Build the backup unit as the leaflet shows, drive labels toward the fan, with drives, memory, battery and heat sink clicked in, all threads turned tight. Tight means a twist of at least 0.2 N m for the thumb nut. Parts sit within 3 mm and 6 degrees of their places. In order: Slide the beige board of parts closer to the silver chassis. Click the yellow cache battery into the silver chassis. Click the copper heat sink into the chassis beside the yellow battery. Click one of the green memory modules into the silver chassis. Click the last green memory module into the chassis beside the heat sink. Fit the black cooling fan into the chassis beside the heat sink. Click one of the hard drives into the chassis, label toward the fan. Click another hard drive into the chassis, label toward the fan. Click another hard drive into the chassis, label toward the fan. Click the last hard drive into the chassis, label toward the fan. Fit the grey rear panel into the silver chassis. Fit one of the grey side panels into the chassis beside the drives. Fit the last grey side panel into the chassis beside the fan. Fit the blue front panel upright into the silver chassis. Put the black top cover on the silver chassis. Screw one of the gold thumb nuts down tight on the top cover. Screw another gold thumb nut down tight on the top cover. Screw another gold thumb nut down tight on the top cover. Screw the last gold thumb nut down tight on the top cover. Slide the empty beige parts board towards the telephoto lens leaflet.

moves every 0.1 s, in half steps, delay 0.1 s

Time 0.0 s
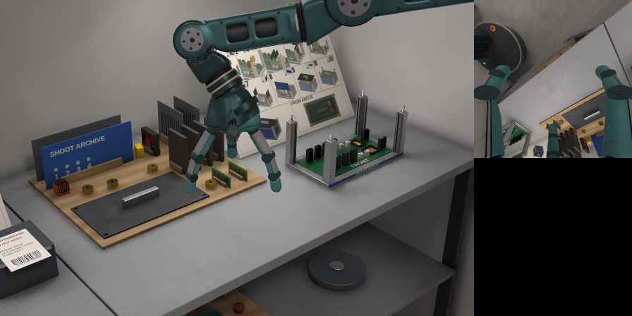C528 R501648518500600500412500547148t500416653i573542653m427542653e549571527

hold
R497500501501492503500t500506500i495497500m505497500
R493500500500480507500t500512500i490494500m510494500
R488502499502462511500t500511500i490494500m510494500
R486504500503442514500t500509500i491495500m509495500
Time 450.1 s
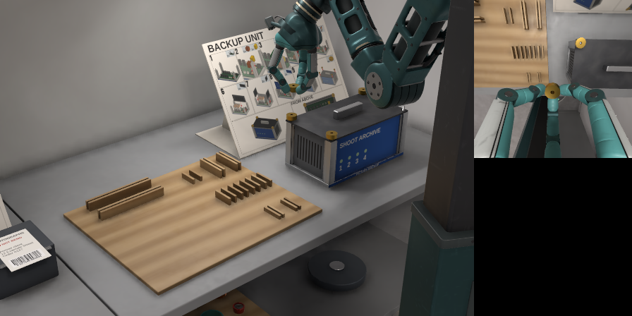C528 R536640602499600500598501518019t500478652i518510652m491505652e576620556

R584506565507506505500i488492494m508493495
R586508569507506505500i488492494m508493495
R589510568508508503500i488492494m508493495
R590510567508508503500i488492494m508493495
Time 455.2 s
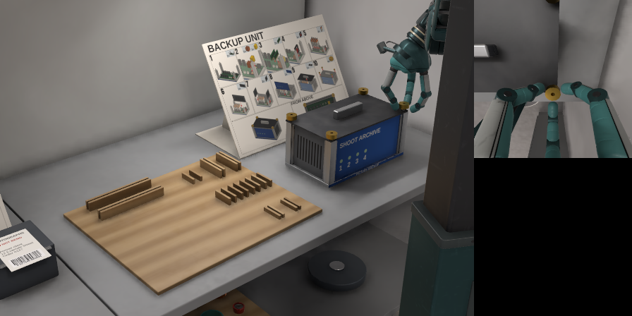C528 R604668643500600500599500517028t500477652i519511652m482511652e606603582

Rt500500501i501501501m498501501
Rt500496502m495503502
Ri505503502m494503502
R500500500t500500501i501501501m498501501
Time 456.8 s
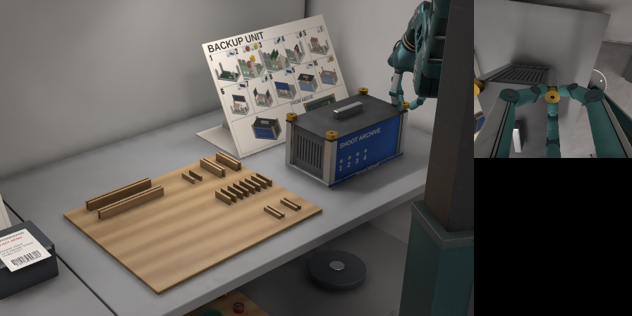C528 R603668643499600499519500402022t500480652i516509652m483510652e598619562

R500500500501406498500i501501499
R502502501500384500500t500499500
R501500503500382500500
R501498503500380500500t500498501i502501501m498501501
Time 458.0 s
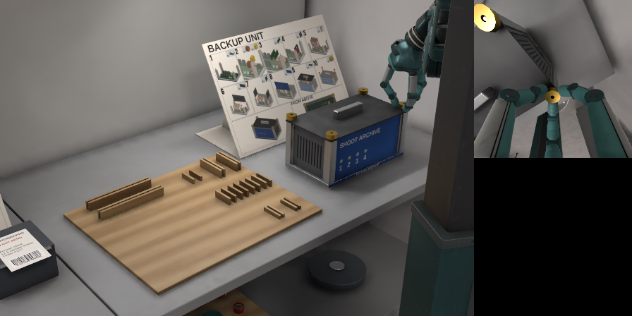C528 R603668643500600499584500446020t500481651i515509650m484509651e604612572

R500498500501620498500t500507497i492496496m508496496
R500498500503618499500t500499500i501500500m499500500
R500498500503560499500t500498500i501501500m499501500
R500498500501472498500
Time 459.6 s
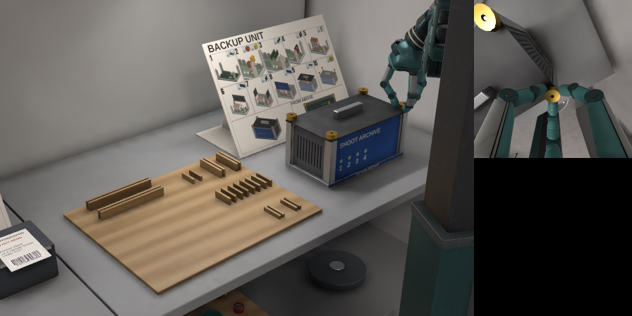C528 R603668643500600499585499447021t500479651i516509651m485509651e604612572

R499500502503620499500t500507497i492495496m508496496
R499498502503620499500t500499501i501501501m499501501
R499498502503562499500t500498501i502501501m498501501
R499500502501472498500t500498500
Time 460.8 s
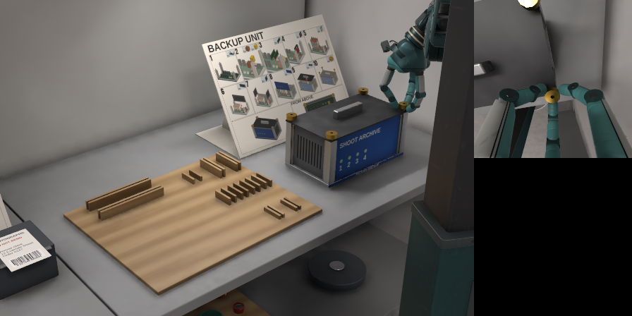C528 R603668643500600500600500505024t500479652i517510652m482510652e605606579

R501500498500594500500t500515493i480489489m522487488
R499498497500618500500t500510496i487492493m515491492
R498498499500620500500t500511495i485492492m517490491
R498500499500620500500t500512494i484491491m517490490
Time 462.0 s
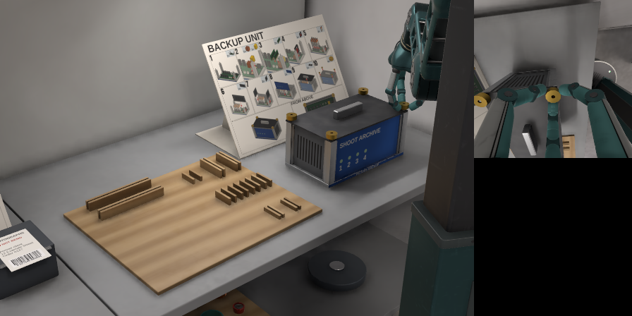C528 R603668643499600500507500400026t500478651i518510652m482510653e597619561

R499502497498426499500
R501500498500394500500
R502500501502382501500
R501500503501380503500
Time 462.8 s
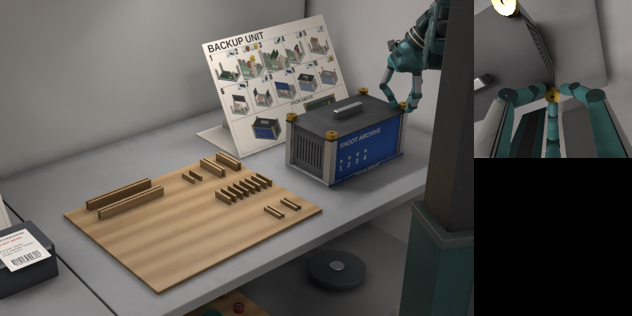C528 R603668643501600500600499498025t500479652i518510652m483510652e605607578

R499498502499530502500t500499501i501501501m501500501
R500500500500596500500t500503499i495497497m506497497
R498498499501618498500t500509496i488493494m513492493
R498500499501620498500t500516492i481489488m520488487
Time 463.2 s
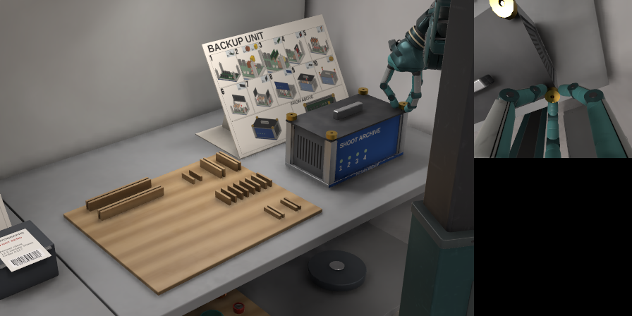C528 R603668643500600499594500465022t500480652i516509651m484509652e605609575

R500500500503618499500t500515493i482490490m518490489
R500500500503620499500t500507498i492495496m508495496
R500498500501620498500t500499500i501500500m499500500
R499498502503560499500t500498500i502501500m499501500
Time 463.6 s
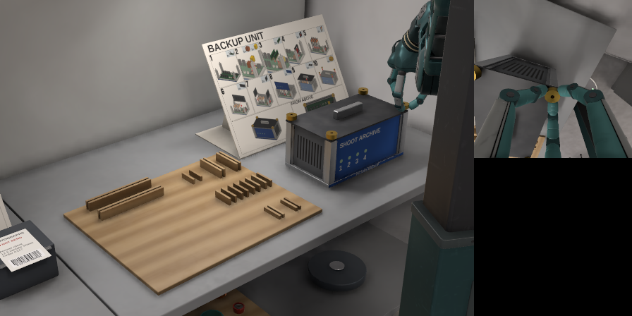C528 R603668643500600499537499407021t500480652i516509651m484509651e600618563

R499500502502472501500t500498500i502501500m498501500
R500500500500406500500
R502500501500382500500t500499500
R501500503500380500500
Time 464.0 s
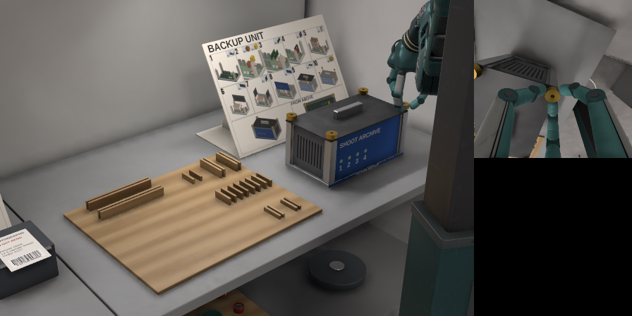C528 R603668643500600500557499418026t500478652i518510651m482510651e600618563

R499500502499380502500t500499501i502501501m498501501
R500498500499382502500m499501501
R500498500499382502500t500504499i496497499m505497498
R500498500499440502500t500511496i487492494m514492494
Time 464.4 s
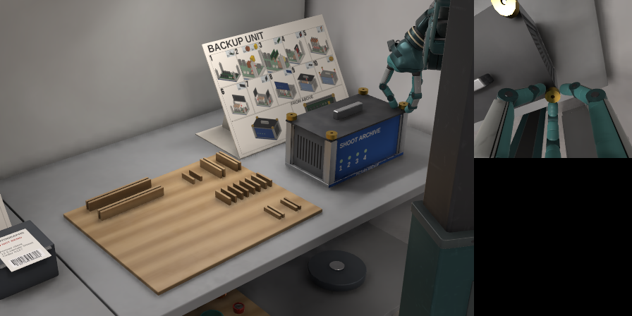C528 R603668643501600500600499497027t500478652i519511652m482510652e605606578

R499500502499528502500t500502500i499499500m501499500
R500500500500594500500t500502500i497498499m504498499
R498498499501618498500t500509496i490494495m512493494
R498500499500620500500t500516492i483490490m520488488
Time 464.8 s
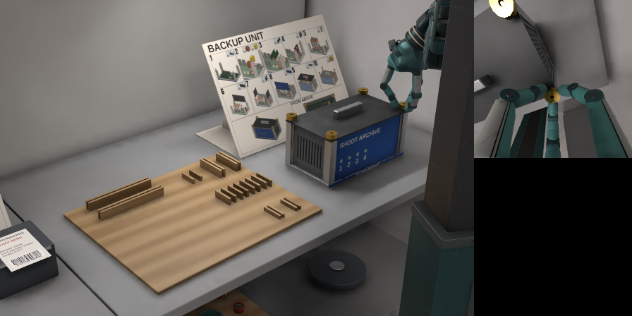C528 R603668643501600499590499455022t500480652i516509651m484509652e604612572

R498500499502620501500m517490489
R500500500503620499500t500506497i492496496m508495496
R500498500501618498500t500499501i501500501m499501501
R499498502501560498500t500498501i502501501m498501501
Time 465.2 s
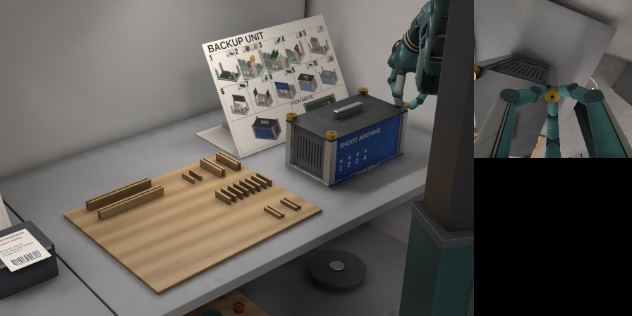C528 R603668643499600499536499407021t500480651i515509651m484509651e600618563

R499500502501472498500t500498500i502501500m498501500
R500502500500406500500t500498500i502501500
R502500501502384501500m499501500
R501498503502380501500t500499500
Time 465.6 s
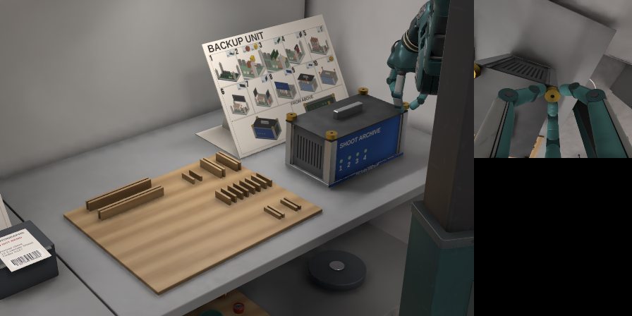C528 R603668643500600499556499417026t500478652i518511652m482510652e600618563

R499498502500380500500i501501501m499501501
R499500502499380502500t500501500i500500501m500500501
R500500500499382502500t500506498i494497497m506496497
R500498500499440502500t500502500i498499500m502499500
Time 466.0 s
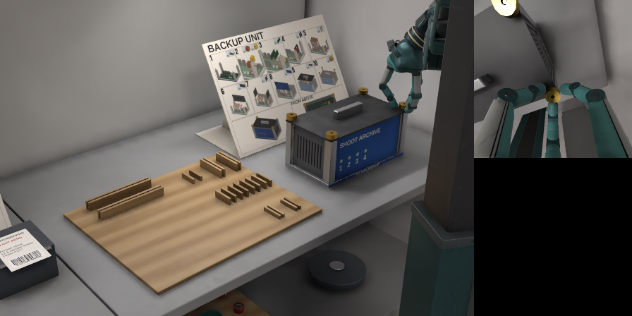C528 R603668643501600500599499487027t500478652i519511652m482511653e605610575

R499498502499528502500t500503499i496498498m504497498
R500500500500594500500t500508497i489493495m512493494
R499500497500618500500t500513494i483490491m519489490
R498498499500620500500t500515493i483490490m520489488
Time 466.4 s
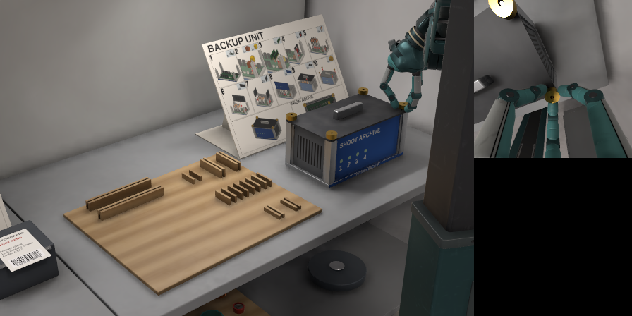C528 R603668643500600499589499455020t500480652i515509651m484509651e604612572

R497498501500618500500m518489489
R497498501501618498500t500507497i492495496m509495496
R498498499502618497500t500499500i501500500m499500500
R499498502504562498500t500498500
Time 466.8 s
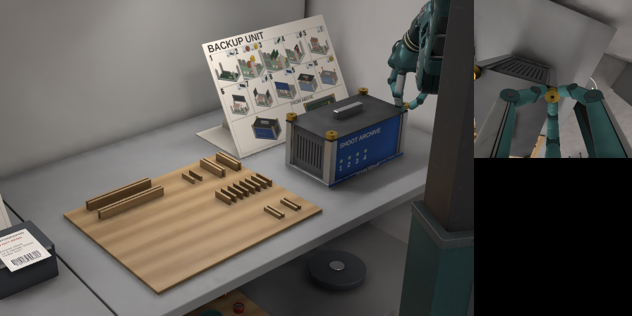C528 R603668643499600498537499407020t500480651i515509651m484509652e600618564

R499498502503472499500t500498500i502501500m498501500
R502500501500406500500
R502500501500382500500t500499500
R501500503500380500500
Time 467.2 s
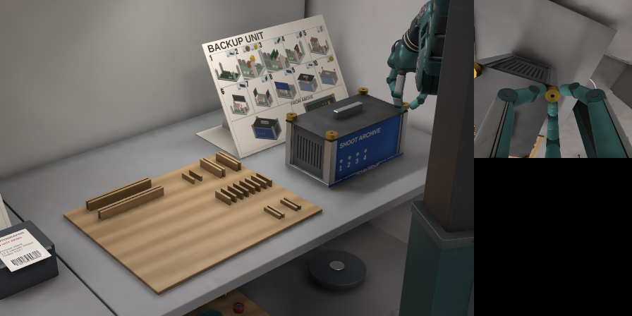C528 R603668643500600499557500418026t500478652i518510651m482510652e600618563

R501500503500380500500t500499501i502501501m499500501
R502500501500382500500
R500498500499382502500t500504499i495497499m506497498
R497498501499410502500t500511496i487492494m514492493
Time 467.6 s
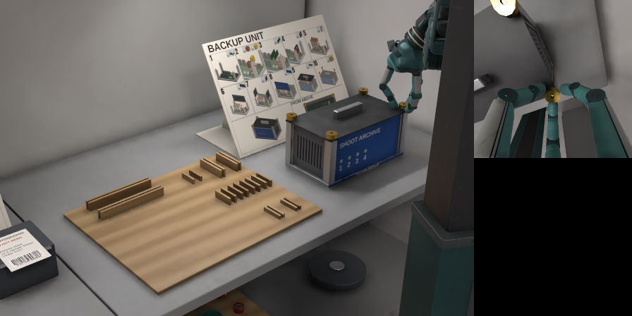C528 R603668643501600500599499487028t500477652i519511652m482511653e605609575

R499498502499456502500t500502500i499500501m501500500
Rt500501500i497498499m505497498
R500498500500500500500t500508496i489494494m513493493
R498500499t500514493i481489489m520488488
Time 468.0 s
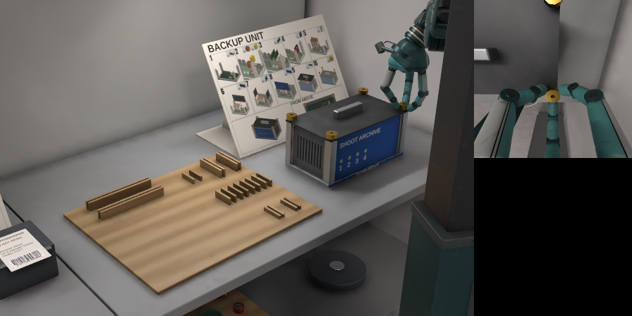C528 R603668643500600500598500517022t500480652i517510652m484509652e606603583

R500500500500530500500t500512494i483490490m518490490
R500500500500574500500t500512495i483490490m518490490
R500500500501606498500t500513494i482490490m519489489
R500500500501618498500
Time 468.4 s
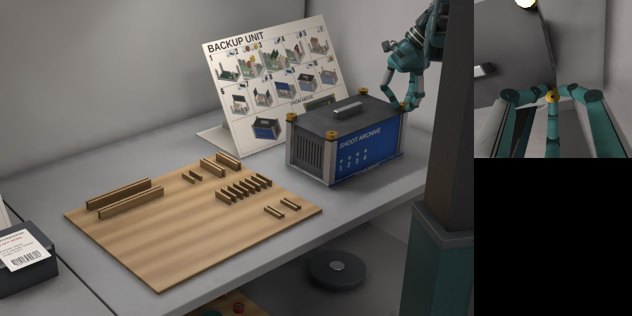C528 R603668643500600499599500485020t500481651i516509651m485509651e606606578

R500500500501620498500
R500500500502618501500t500512495i484491491m518490490
R500500500502618501500t500506498i492495496m509495496
R500500500500618500500t500499500i500500501m501500500
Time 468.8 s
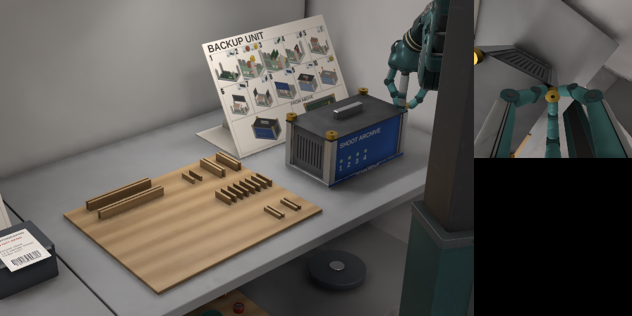C528 R603668643500600499555500416020t500481651i516509651m485509652e601616566

R500500500501560498500i501501500m499500500
R500500500501472498500t500498500i501501500m499501500
R500502500500406500500
R502502501499382502500i501500499
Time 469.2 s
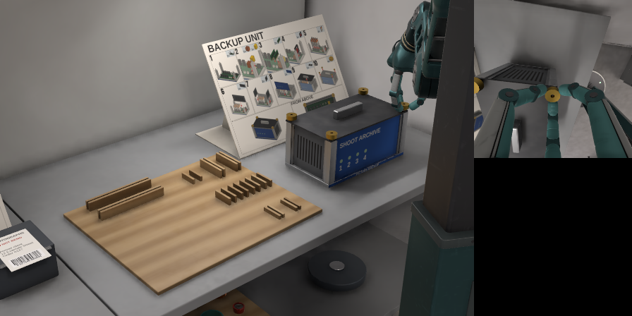C528 R603668643500600500538500408024t500479652i518510652m483510652e598619562

R502500501499380502500t500500499m500500499
R499498502500380500500t500499501i501501501m501500500
R497498501499380502500i501501501
R498498499499380502500t500506498i493496497m509495496
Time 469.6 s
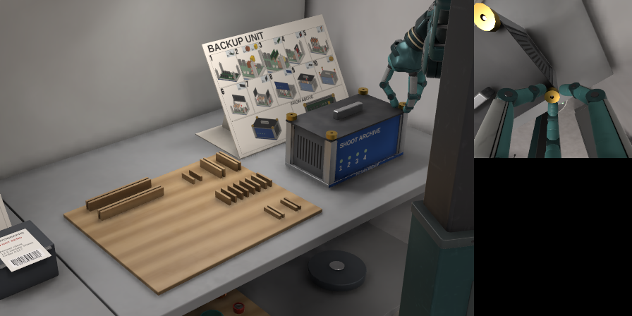C528 R603668643501600500594499467026t500478652i518511652m482510652e604612571

R500498500499440502500t500513494i484491491m517490490
R500500500499528502500t500516492i480489488m521488487
R500498500499594502500i482490490
R498498499500616500500t500512494i486492492m518490490
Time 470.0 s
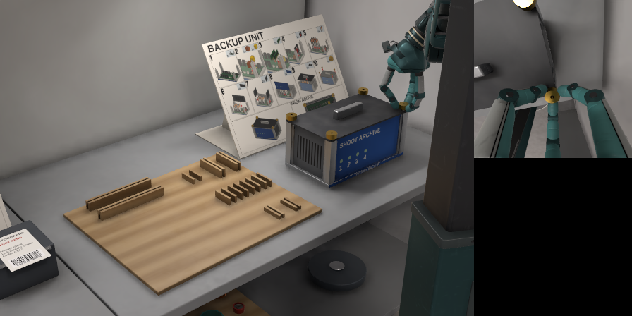C528 R603669643500600500599499485020t500480651i515509650m485509651e605607578

R498498499500620500500t500514493i484491491m519489489
R497498501500620500500t500513494m518490490
R499498502502620501500t500507497i492496496m509495495
R499498502501616498500t500499500i499500500m500500499
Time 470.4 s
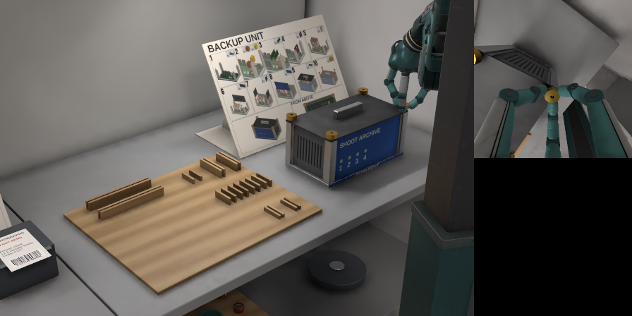C528 R603669643500600499555499416020t500480651i516509650m485509651e601616566

R499498502501560498500i501500500m499500500
R499498502501472498500t500499500
R500500500500406500500
R502502501500382500500
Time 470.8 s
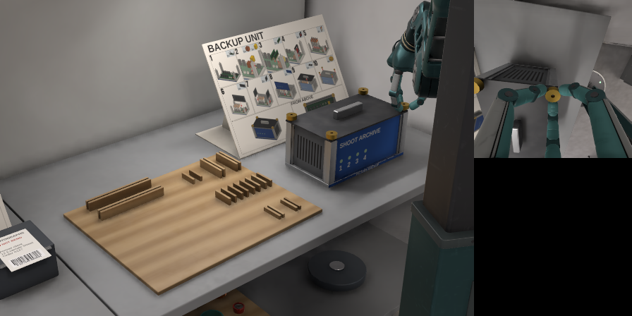C528 R603668643500600500538499408025t500479651i518510651m483510652e598619562

R502502501499380502500t500501500
R500500500499380502500t500498501i503502501m499501500
R498500499499380502500t500500501
R498500499499380502500t500504498i494497498m508495496
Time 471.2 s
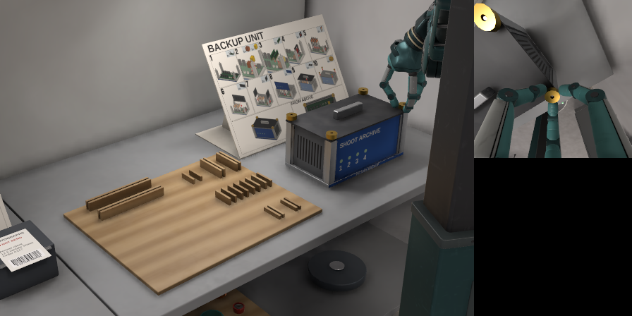C528 R603668643501600500594499466026t500478652i518510651m482510652e604612572

R498498499498438503500t500512495i485491493m516491492
R498498499499528502500t500515492i480488489m521488488
R500498500500594500500t500513494
R499498497500616500500t500508497i490495495m514492493
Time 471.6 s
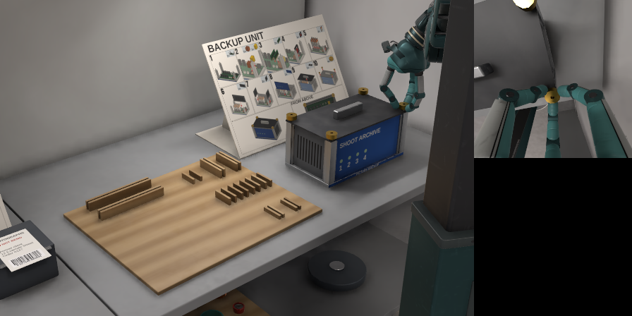C528 R603669643501600500597499475020t500481650i515509650m484509651e605610575

R498498499500620500500t500509496i488493494m515491492
R498498499500620500500t500511495i487492493m516490491
R500498500502620501500t500505498i493496497m508495496
R500498500503618499500t500499500i499500500m500500499
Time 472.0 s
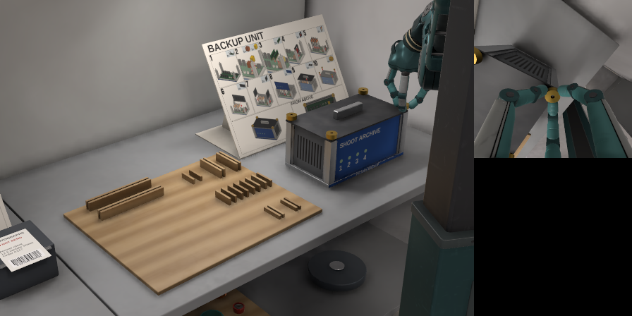C528 R603669643500600499555499416020t500481651i515509651m484509651e601616566

R500498500501560498500i501500500m499500500
R498500499501472498500t500499500
R500502500500406500500
R500502500500382500500
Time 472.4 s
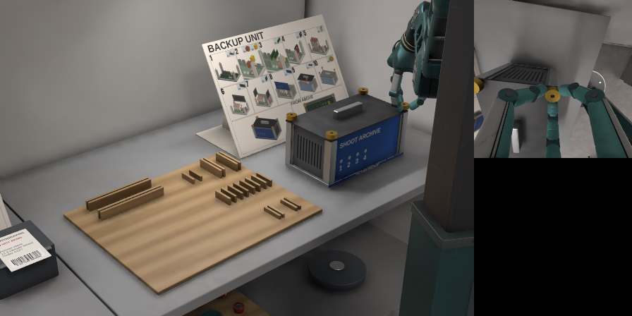C528 R603668643500600500538500408024t500479651i517510651m483510651e598619562

R499500502499380502500
R499500502499380502500t500498501i502501501m498501501
R500498500499380502500t500502500i497498499m504498499
R500498500499382502500t500508497i489494495m512493494
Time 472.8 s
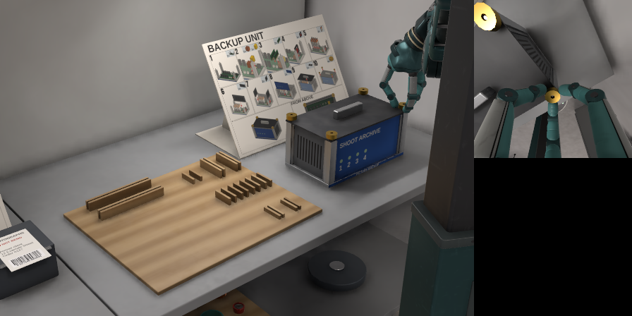C528 R603669643501600500594499467026t500478652i518510651m482510652e604612571

R500498500499440502500t500515493i481489490m520489489
R499500502500528500500t500515493i481489489m519489489
R498500499500594500500
R498498499500618500500t500512495i485492492m517490491
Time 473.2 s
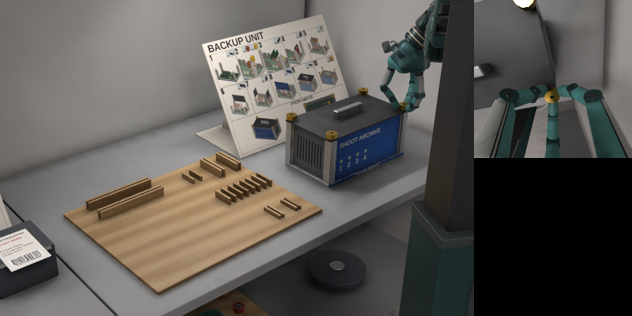C528 R603669643501600500599499486020t500481651i515509651m484509651e605607578

R498498499500620500500t500513494i483490490m518489489
R500500500500620500500i484491491m517490490
R500500500501620498500t500506497i492495496m509495496
R500498500501620498500t500499500i499500500m501500500
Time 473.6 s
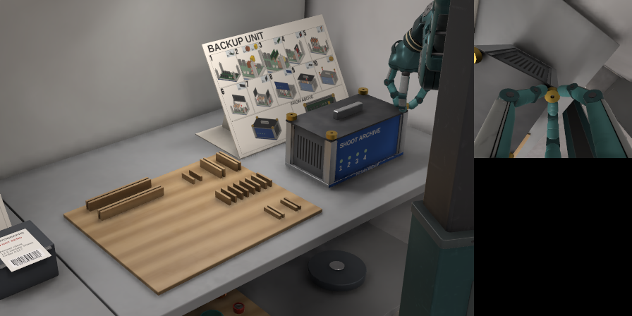C528 R603669643499600498555499417020t500481651i515509651m485509651e601616566

R499498502504590498500i501500500m499500500
R499498502503544499500t500499500i501501500m499501500
R499500502m500500499
R500500500500502500500
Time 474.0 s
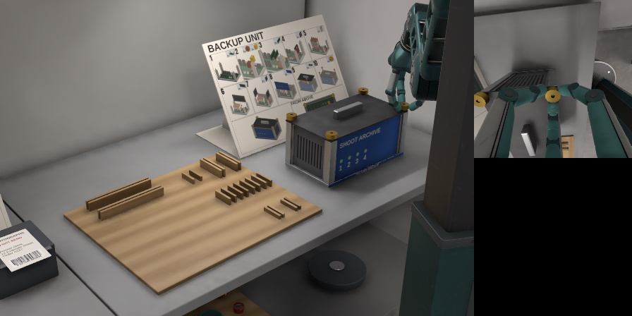C528 R603668643499600500507500400025t500479651i517510652m482510652e597619561

hold
Rt500501500i499500499
hold
R500502500500470500500m501499499
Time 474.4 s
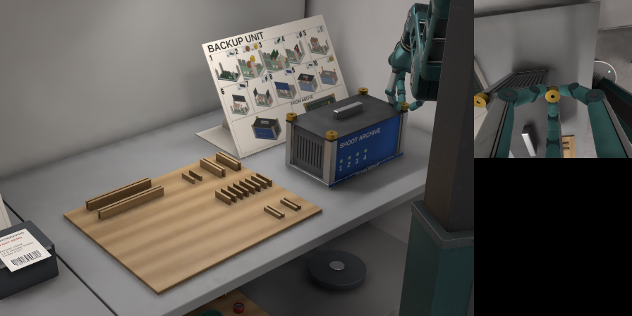C528 R603668643500600500507500400024t500479651i517510651m482510651e597619560

R500502500498426499500
R502500501498392499500
R502500501499382502500
R502500501501382503500
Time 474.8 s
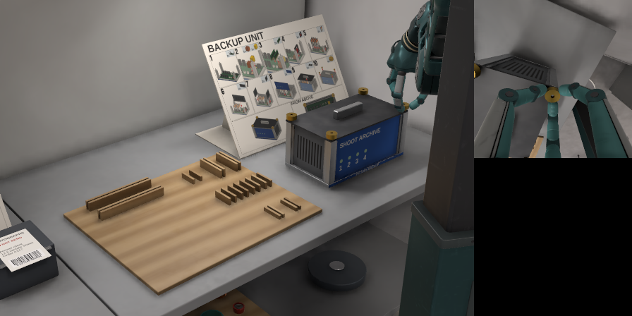C528 R603668643501600499557499418024t500479652i517510651m483510651e600618563

R500500500501382503500t500498501i502501501m497502502
R500498500500382500500t500502499i497499499m503499499
R499498502500382500500t500509496i489494495m511494495
R499498502499438502500t500516493i481489490m519489489
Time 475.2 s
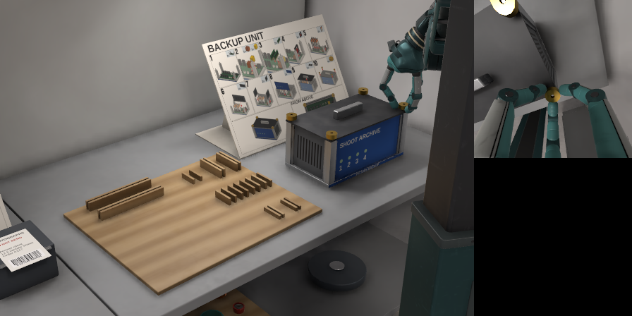C528 R603669643501600500600499497022t500480651i517510651m484509651e605607578

R499498502499528502500t500515493i482489490
R500498500500594500500m517490490
R498498499501616498500t500509497i490494495m511494495
R498498499501620498500t500510495i487493493m513492493
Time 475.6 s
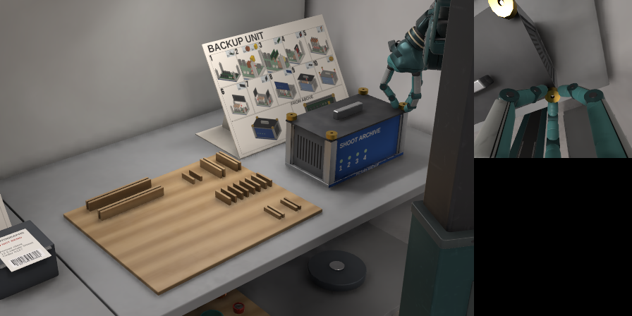C528 R603669643500600499594499465020t500481651i515509650m485509650e605610575

R500500500502620501500t500512495i486492492m514492492
R500500500502620501500t500506497i493496496m507496496
R500498500501618498500t500499500i499500500m500500499
R500498500501560498500i501500500m499500500
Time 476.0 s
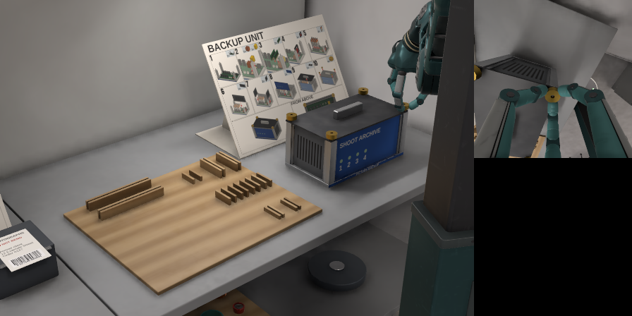C528 R603669643499600499537499407021t500481651i516509651m484509651e600618563

R500500500501472498500t500499500
R500500500500406500500
R502500501500384500500
R501500503502380501500
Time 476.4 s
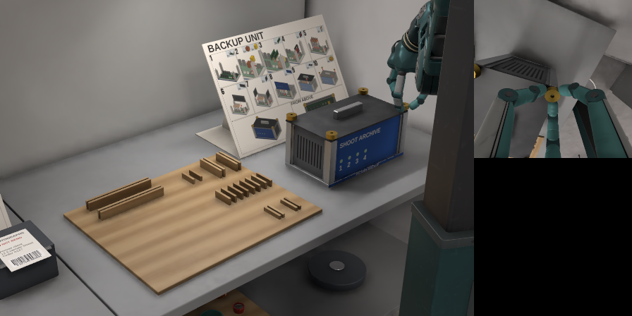C528 R603668643500600499556499417024t500479652i517510651m483510651e600618563

R499500502499380502500t500498501i502501502m497502502
R499500502499380502500t500499501i502501501m498501501
R500498500499382502500t500506498i493496497m507496497
R498498499499438502500t500514494i484490491m517490491
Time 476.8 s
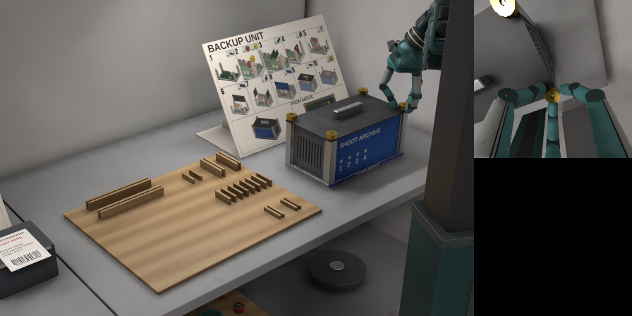C528 R603669643501600500600499497025t500479652i517510651m482510652e605606578

R498498499499528502500t500517492i480488488m520488488
R498500499500594500500t500515493i482490489m519489489
R498498499500616500500i483490490
R498498499500620500500
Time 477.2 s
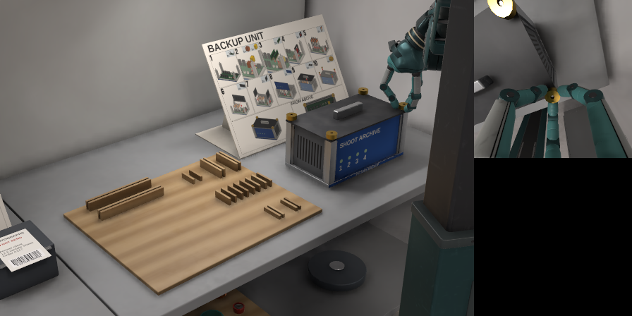C528 R603669643500600499594499465020t500481651i515509650m484509651e605610575

R500498500500620500500t500513494i484491491m517490491
R500498500501620498500t500506497i492495496m508495496
R498498499501618498500t500499500i499500500m501500500
R498498499503560499500i501501500m499500500
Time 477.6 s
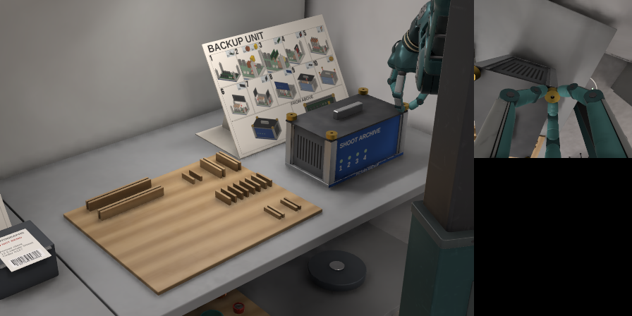C528 R603669643500600499536499407021t500481651i515509651m484509651e600618564

R499500502503472499500t500499500
R500500500500406500500
R502500501500384500500
R501500503500380500500
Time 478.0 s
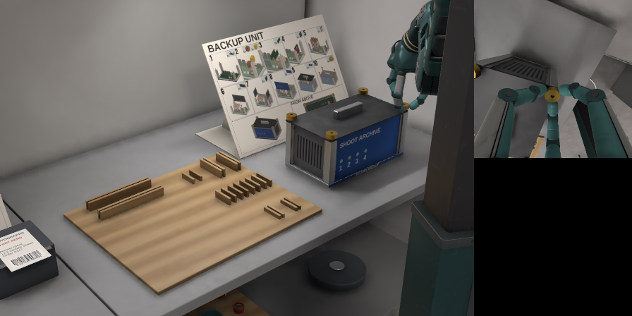C528 R603668643500600500556499417024t500479651i517510651m483510651e600618563

R499500502500380500500t500498501i502501501m498501501
R500498500499380502500t500502499i497499499m503498499
R500498500499382502500t500509496i489494495m512493494
R500498500499438502500t500515493i481489490m520489489
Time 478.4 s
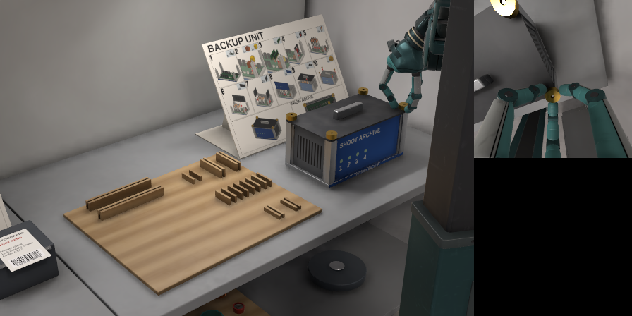C528 R603668643501600500600499497022t500480651i516509651m484509651e605607578

R500500500499528502500t500515493
R500500500500594500500t500513494i483490490
R498498499500618500500i484491491
R498498499500620500500
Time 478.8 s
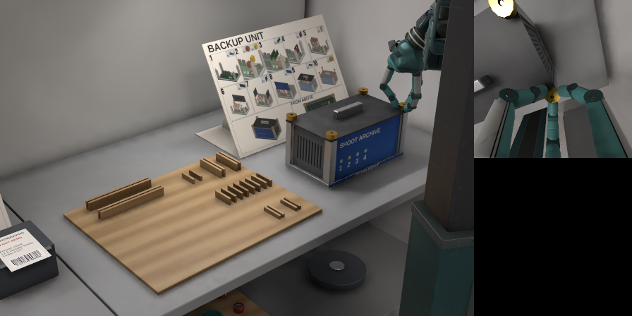C528 R603669643501600500594499465020t500481651i515509650m484509651e605610575

R498500499500620500500
R498500499500620500500t500506497i492495496m508495496
R498500499501618498500t500499500i499500500m500500501
R499498502503560499500i501500500m499500500
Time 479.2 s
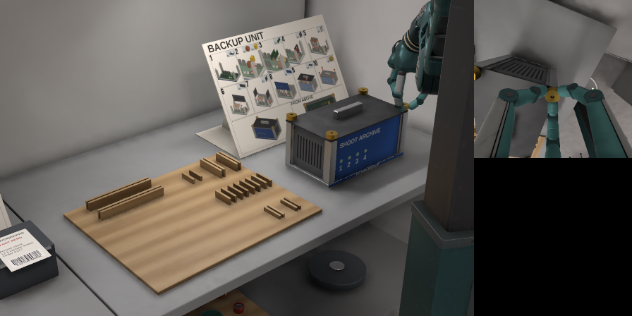C528 R603669643499600499527499404021t500480651i516509651m484509651e598619562

R499500502503472499500
R500502500501406498500
R502502501500384500500
R502500501500380500500
